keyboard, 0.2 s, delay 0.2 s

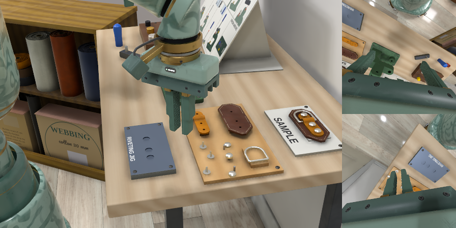R 1 370 572, 0 100 0, -85 0 53, 12. L -128 266 964, 0 100 0, -42 0 91, 110. Camera 499, -2 52 85, 100 4 0

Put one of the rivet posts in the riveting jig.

R> d15 f26 w11 q13
